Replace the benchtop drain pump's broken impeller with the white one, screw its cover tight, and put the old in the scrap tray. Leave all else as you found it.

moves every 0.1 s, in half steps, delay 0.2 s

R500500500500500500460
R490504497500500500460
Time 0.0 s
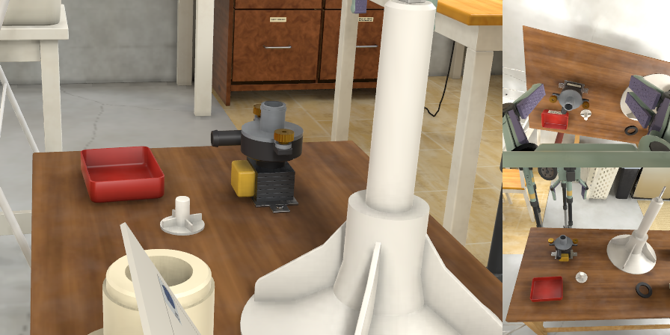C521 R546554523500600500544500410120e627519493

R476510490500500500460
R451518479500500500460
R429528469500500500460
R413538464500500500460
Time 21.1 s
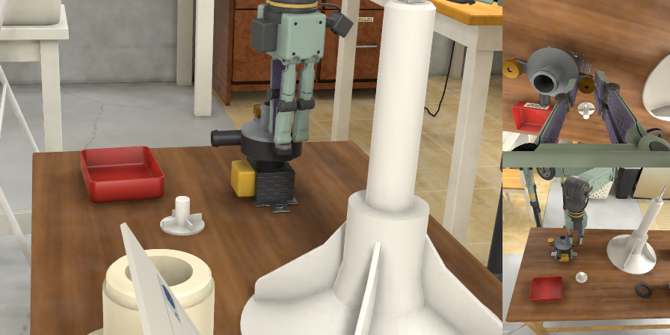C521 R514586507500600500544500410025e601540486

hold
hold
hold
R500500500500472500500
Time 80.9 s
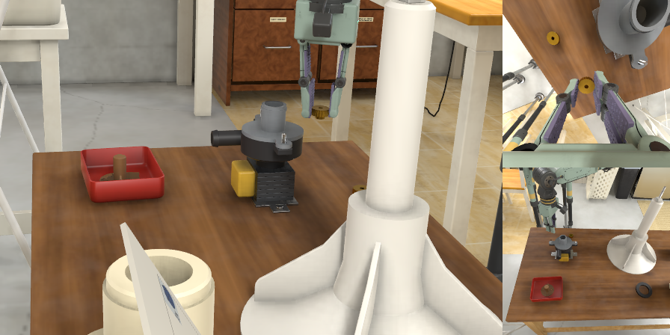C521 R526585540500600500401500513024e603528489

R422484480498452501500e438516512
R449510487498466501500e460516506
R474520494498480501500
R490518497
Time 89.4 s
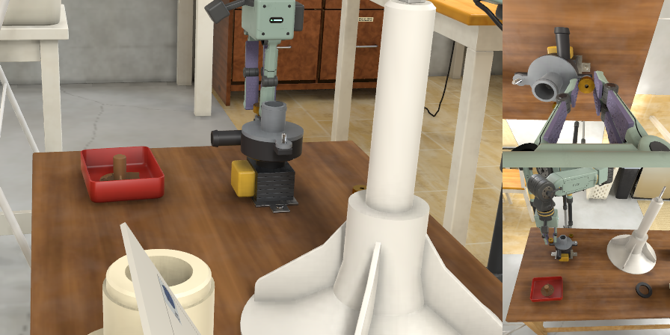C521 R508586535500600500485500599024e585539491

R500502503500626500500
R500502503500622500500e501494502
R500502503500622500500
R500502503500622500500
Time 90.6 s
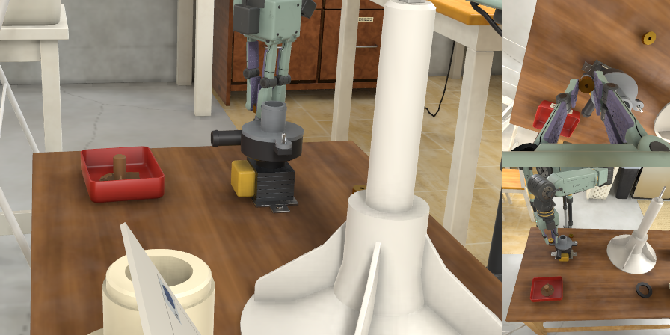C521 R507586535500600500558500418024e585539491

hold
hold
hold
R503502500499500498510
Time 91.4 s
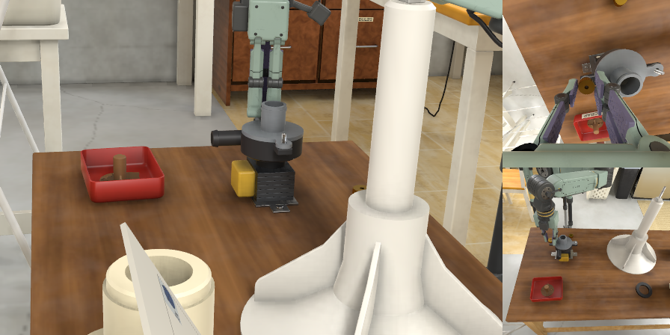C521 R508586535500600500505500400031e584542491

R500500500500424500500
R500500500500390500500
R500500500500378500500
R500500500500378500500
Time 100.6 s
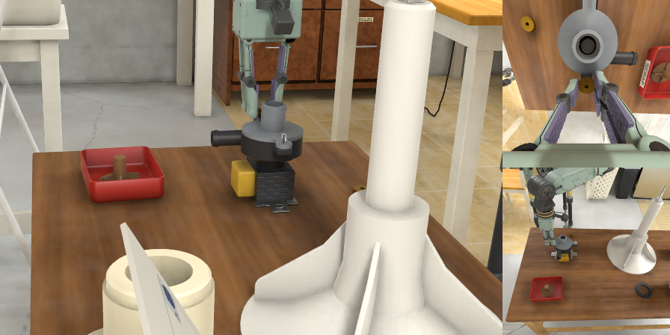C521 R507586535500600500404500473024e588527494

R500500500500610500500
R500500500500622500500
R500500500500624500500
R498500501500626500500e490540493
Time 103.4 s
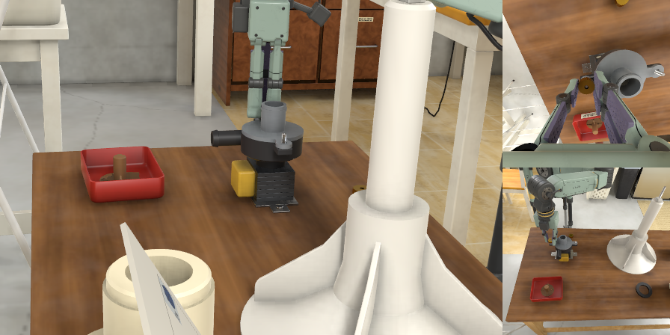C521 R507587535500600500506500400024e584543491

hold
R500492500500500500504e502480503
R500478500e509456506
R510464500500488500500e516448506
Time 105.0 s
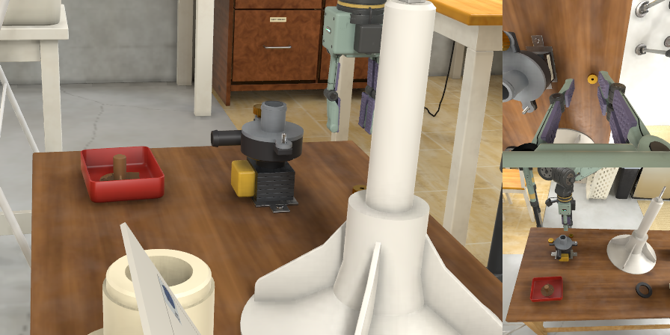C521 R539589524500600500594500534038e620528488

R511550487500420500500
R505530494500450500500
R502512499500478500500
R500502500
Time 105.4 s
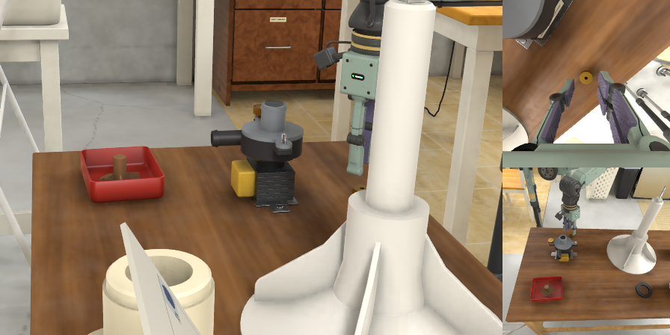C521 R543601521500600500552500585038e627530488

hold
R500500500500500500500
hold
R500508500
R498524501
R498536501
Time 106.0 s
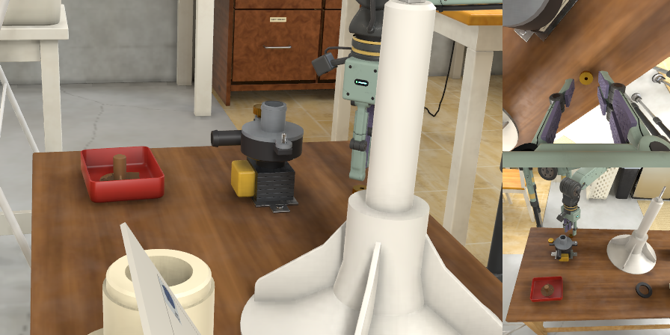C521 R543602520500600500547500588038e627530488

R500536500
R502526499500500500477
R500514500
R500506500
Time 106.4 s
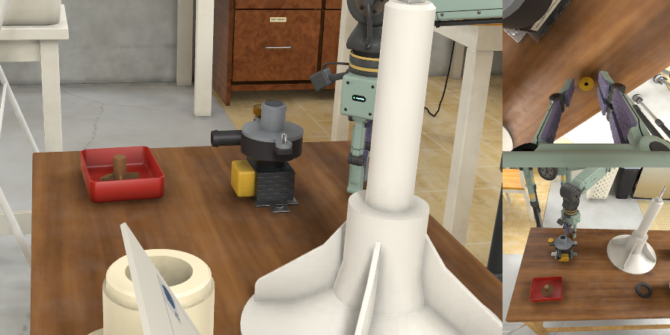C521 R543608520500600500547500588038e626533487

hold
hold
hold
hold
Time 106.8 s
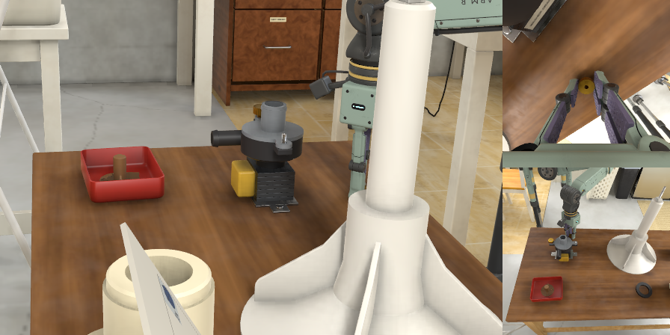C521 R543610520500600500547500588025e625534487

R500480500500496500500
R499460498500486500500
R493444497500454500500e501470509
R487438495500420500500e493484505
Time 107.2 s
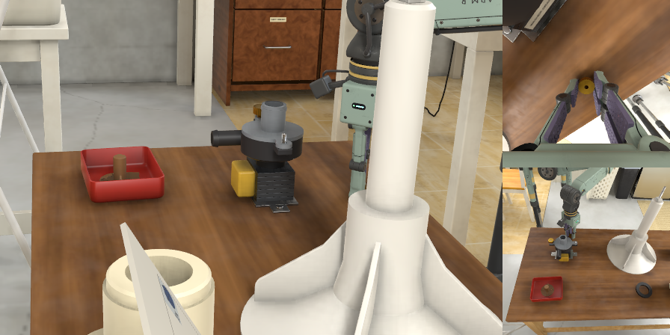C521 R543609521500600500547500588024e626533487

R479436491499396498500e487490502
R474438487500384500500e480492502
R464440484500378500500e470498499
R457446481500380500500e463494499
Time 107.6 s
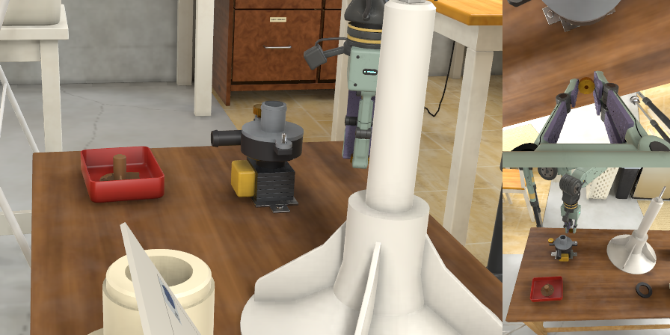C521 R540596519500600500498500600024e625529488

R453454479500378500500e458494500
R451458476499380498500e459484505
R445464475500378500500e452490505
R443472475498382501500e453482509
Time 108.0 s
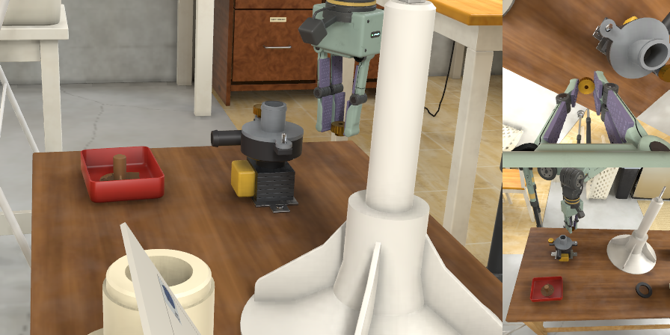C521 R532585516500600500422500562024e618527488

R440484474498384501500e447498506
R441494473498392501500e447502506
R459512480498428501500e465506503
R477520489498460501500
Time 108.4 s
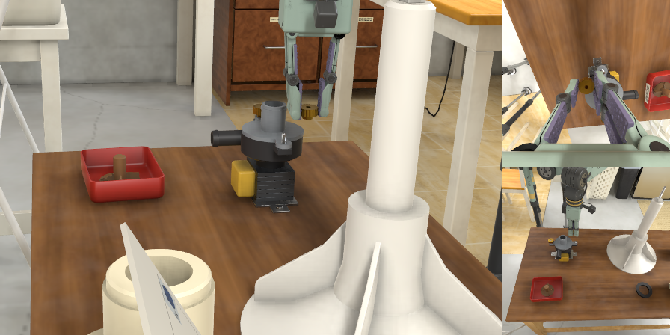C521 R520579510500600500402500480024e608525490

R492518496
R497508500500496500500
hold
hold
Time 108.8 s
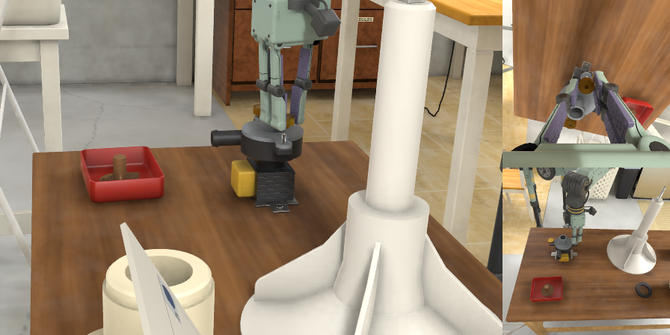C521 R514582507500600500415500447024e603526490

R502502499
R502508499
R503514500
R501518502
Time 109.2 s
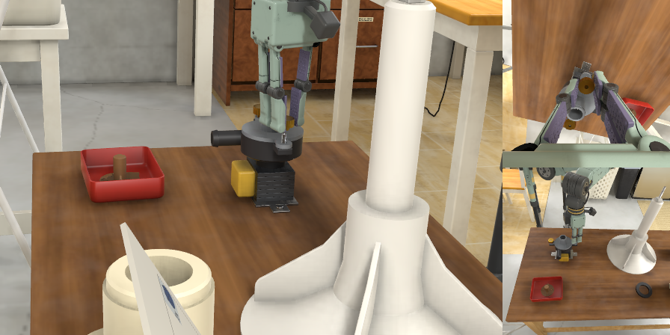C521 R514582507500600500415500447024e602526490

R500516500
R500514500500508500500
R500508500500550500500
R500504500500596500500
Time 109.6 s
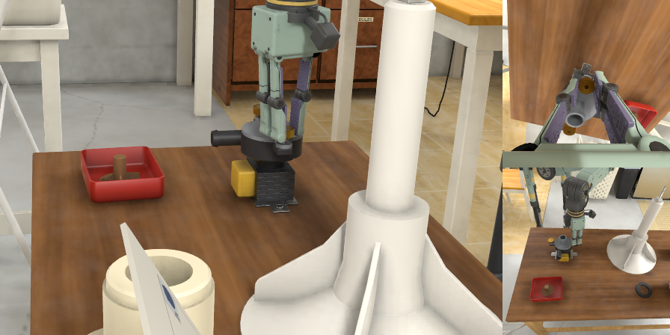C521 R514585507500600500415500447024e603528489

R500504500502620499500
R500504500502622499500
R501504502500622500500
R501504502500624500500
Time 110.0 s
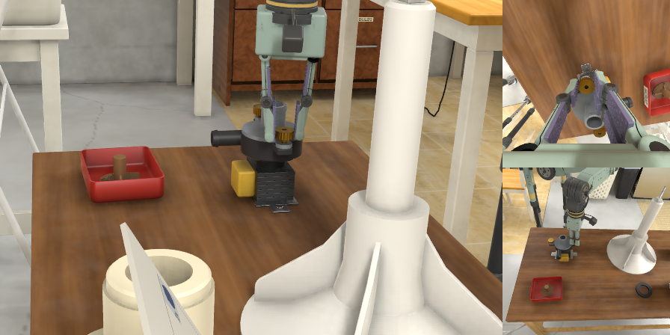C521 R514586507500600500401500512024e602532488

R501504502502626499500e493536493
R501504502502626499500
R501504502502624499500
R501504502500626500500e500498500
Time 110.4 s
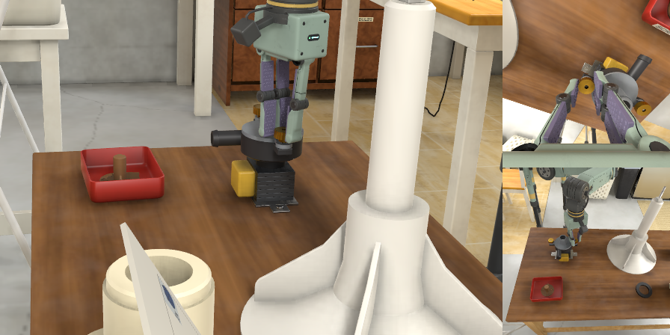C521 R514586507499600500446500584024e601538487

R501504502499626498500
R501504502499624498500
R501504502500624497500e497504500
R501502502500624500500e504486502
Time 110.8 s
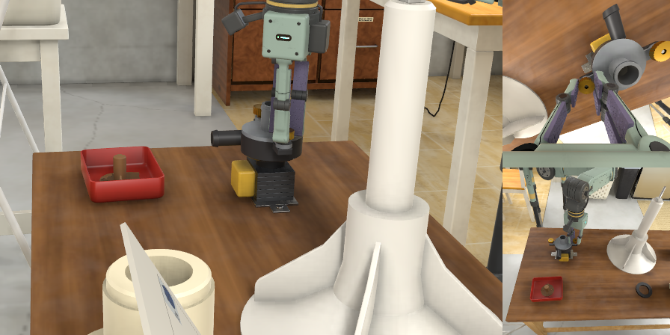C521 R514586507500600500533500594024e601540486

R501502502500624500500
R501502502499624498500
R501502502500626500500e503496500
R501502502502624499500
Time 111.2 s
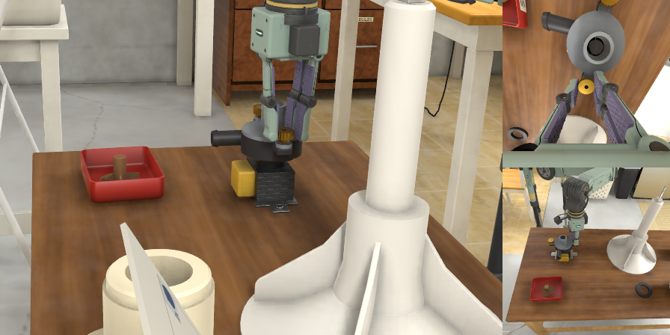C521 R514586507500600500594501533024e601540486

R500502500500624497500
R500500500500626500500e499508498
R500500500500626500500e504486502
R500500500500616500500
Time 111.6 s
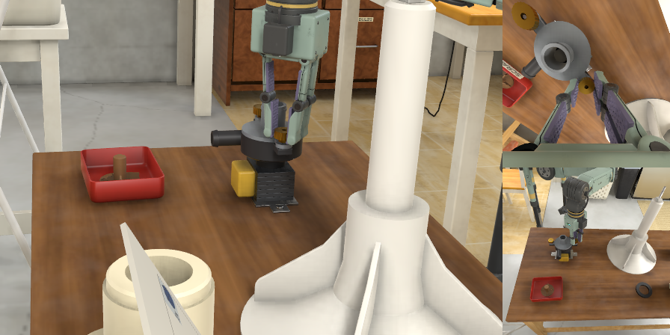C521 R514586507500600500585500447024e601541486

R500500500500574500500
hold
hold
hold
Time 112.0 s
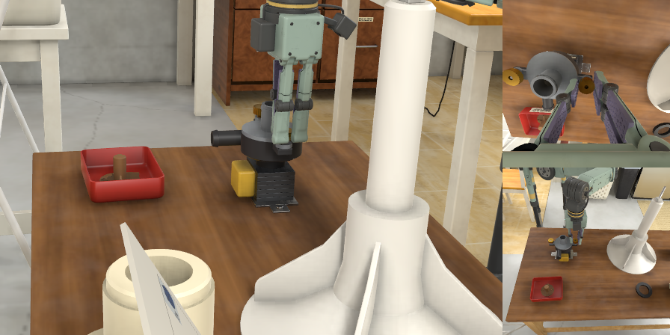C521 R514586507500600500533500406024e601540486

R500500500500500500510
R500500500500500500508
hold
hold
R500500500500474500500
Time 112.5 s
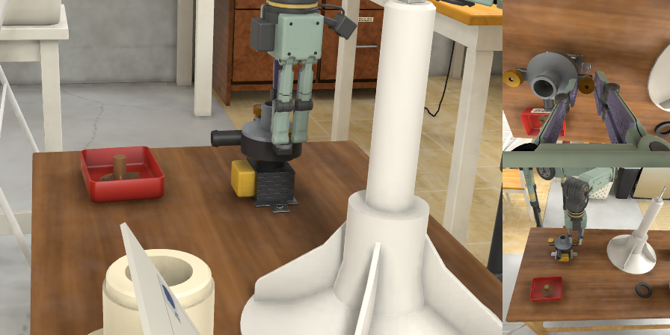C521 R514586507500600500533500406030e601540486

R500500500500426500500
R502500499500390500500
R500500500500380500500
R500500500500378500500
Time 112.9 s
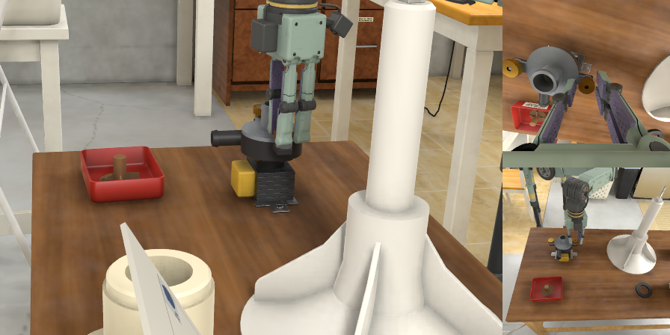C521 R514586507500600500555500416032e601539487

R500500500500376500500
R502500499500374500500
R500500500500376500500e505462511
R500500500500376500500
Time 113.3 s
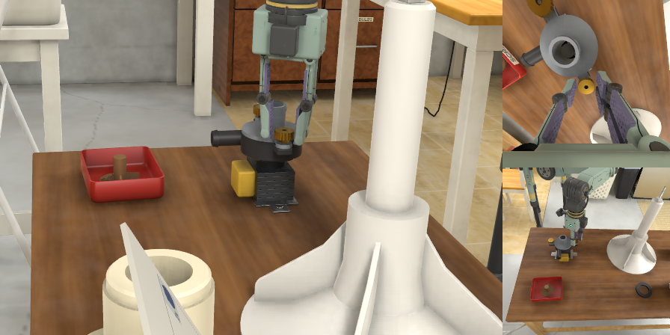C521 R514586507500600500599500489032e602534488

R500498500500376500500e503484505
R500500500500376500500e500500500
R499500498500378500500e500502500
R500500500500378500500e499504498
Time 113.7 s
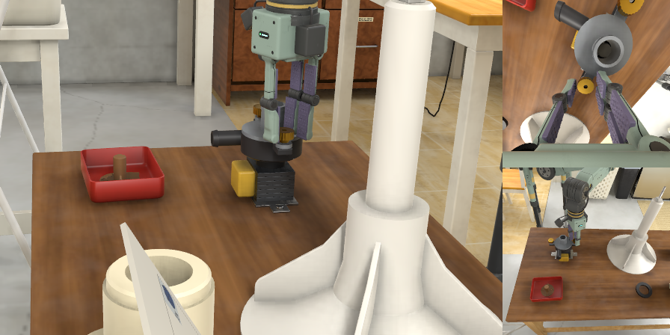C521 R514586507500600500570500571032e603527490

R500500500498378501500
R500500500498376501500e502502499
R500500500500374500500
R500500500500378500500e499506498
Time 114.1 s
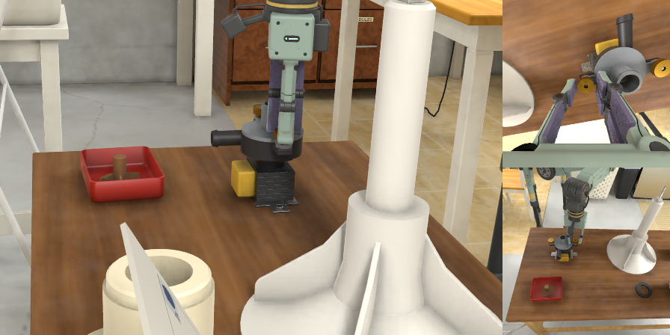C521 R514586507500600500489500599032e603527490

R500498500500378500500e499506498
R498500501500376500500
R500502500500378500500e500500500
R500500500500376500500e499504498
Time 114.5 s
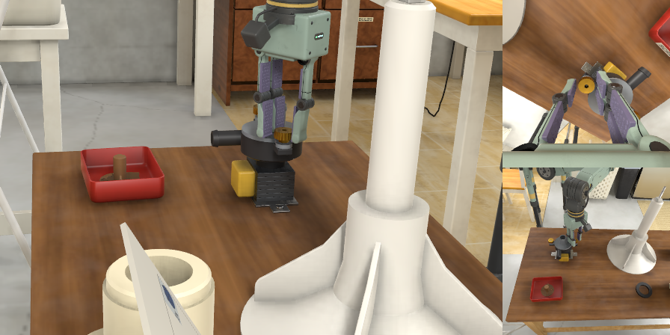C521 R514586507500600500415500552032e603528489

R500500500500376500500e499510496
R500498500500404500483e498508497
R500500500500450500500
R500502500500486500500
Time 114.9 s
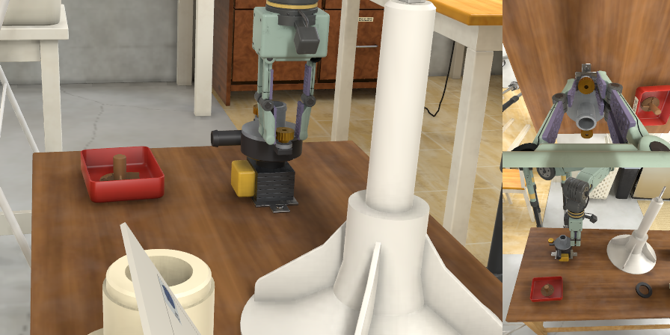C521 R514586507500600500406500467032e603528489

hold
hold
R500500500
hold
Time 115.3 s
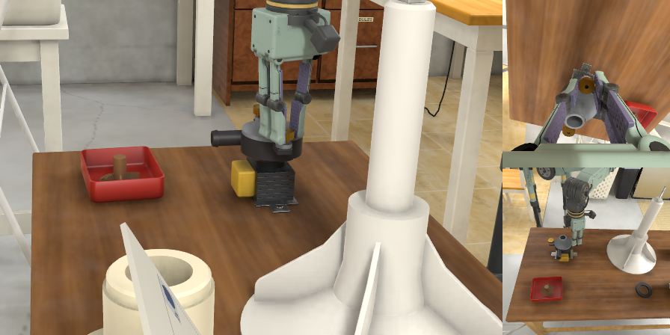C521 R514586507500600500415500447024e603529489

hold
R500500500500528500500
R500500500500574500500
R500500500500610500500
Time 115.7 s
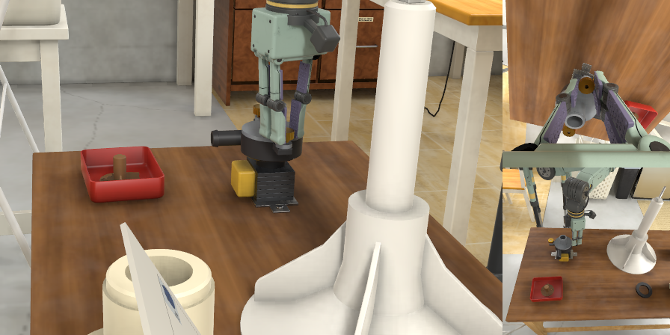C521 R514586507500600500415500447024e603529489

R500500500500622500500
R500500500500622500500e494536492
R500500500500622500500
R501500502500624500500
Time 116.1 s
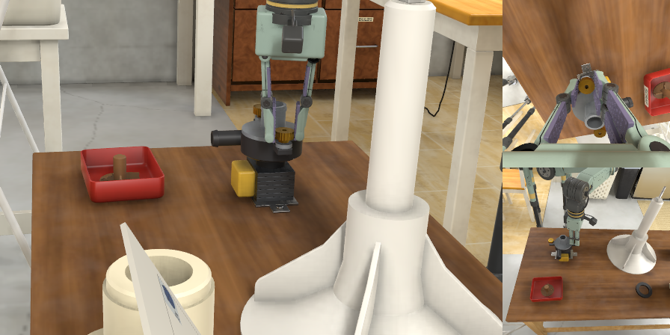C521 R514586507500600500401500512024e602533488

R501500502500626500500
R501500502502624499500
R501500502502624499500e500498500
R501500502500626500500
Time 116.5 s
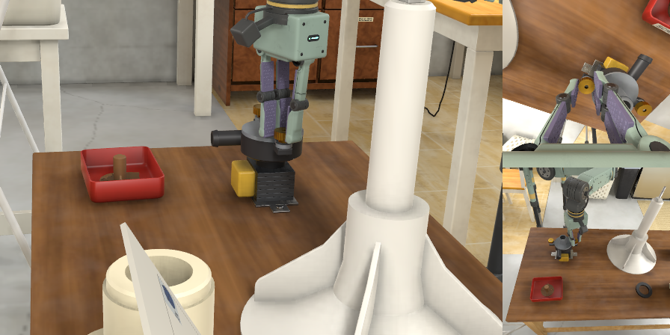C521 R514586507500600500447500585024e601539486

R501500502500622500500
R501500502500622500500e500500500
R501500502499624498500e504486502
R501500502499624498500
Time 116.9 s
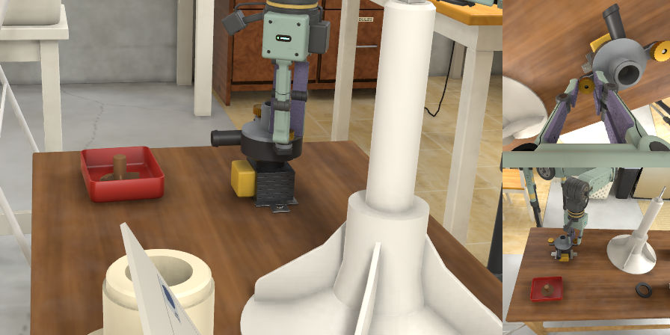C521 R514586507499600500533500594024e601541486

R501500502500624500500
R503500500500624500500e503496500
R503500500500624500500e504486502
R503500500500622500500
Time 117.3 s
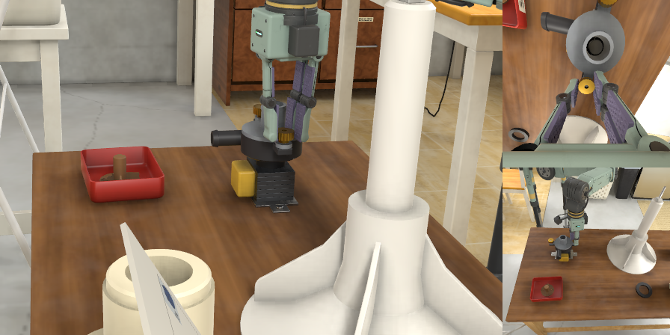C521 R514586507500600500595500533024e601541486

R500500500499624498500e497506500
R500500500499622498500e501490502
R502502499500624500500
R502502499500596500500
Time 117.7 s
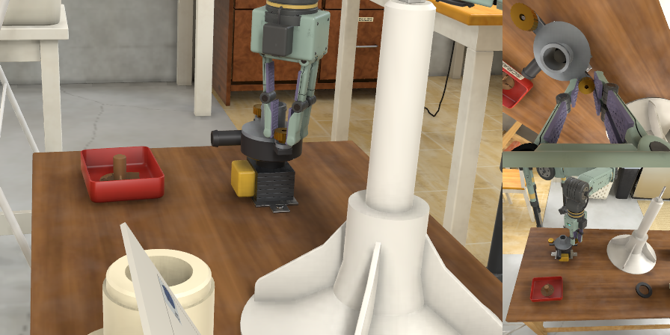C521 R514586507500600500584500446024e601541486

R500500500499548498500
hold
hold
hold
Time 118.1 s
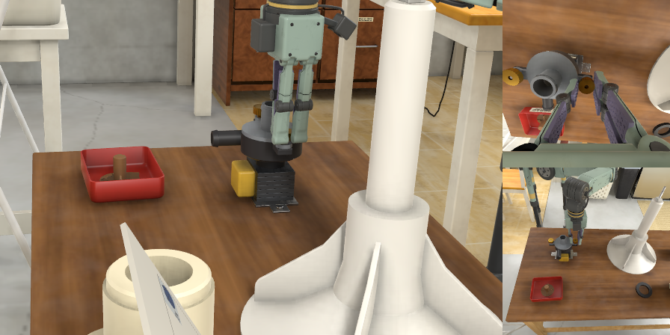C521 R514586507500600500534500406024e601541486

R500500500500500500510
R500500500500500500508
hold
hold
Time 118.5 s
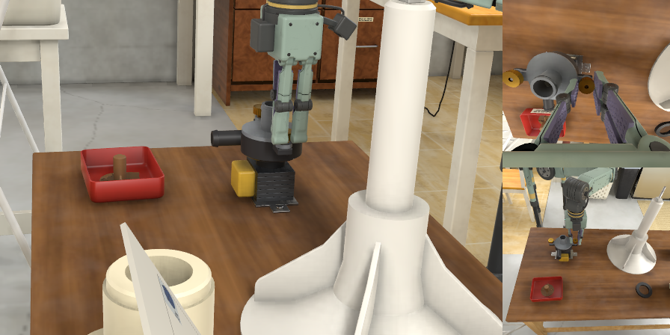C521 R514586507500600500533500406025e601541486

R500500500500472500500
R500502500500426500500
R502500499500390500500
R502500499500376500500
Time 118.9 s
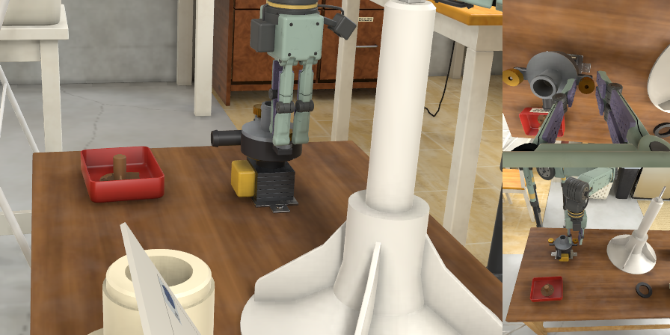C521 R514586507500600500539500408032e601541486

R500500500500378500500
R500500500500378500500
R500500500500376500500e504464509
R500500500500378500500
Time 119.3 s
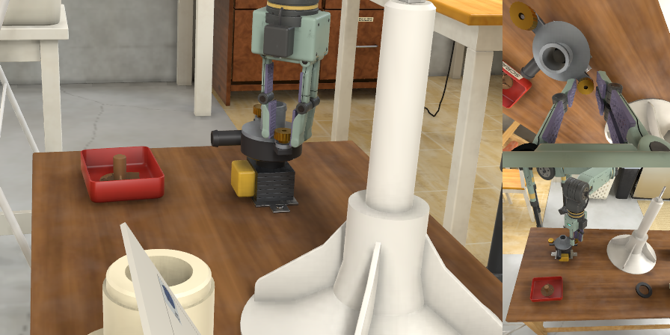C521 R514586507500600500594500467032e602536487

R500498500500376500500
R500498500500374500500
R500500500500374500500e501494502
R500500500500376500500
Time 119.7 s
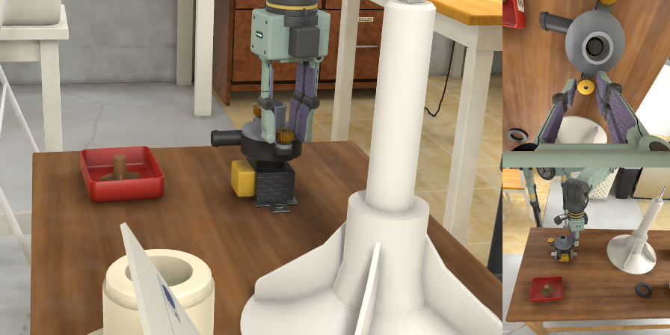C521 R514586507500600500585500553032e603529489

R500502500500378500500e500510497
R500498500498378501500e502504499
R500500500500374500500e503498500
R500498500500376500500e500500500
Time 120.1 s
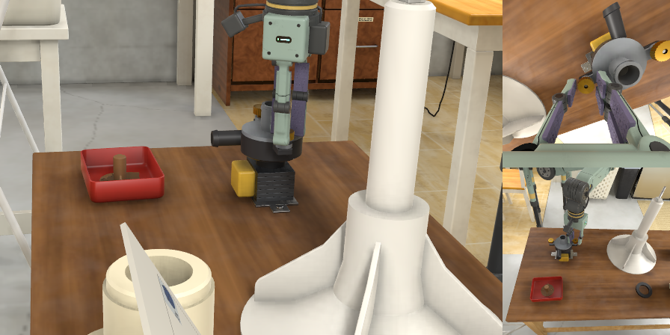C521 R514586507500600500511500599032e603527490

R500500500500378500500
R500502500500376500500e498510497
R500500500500378500500
R500500500500376500500e500500500
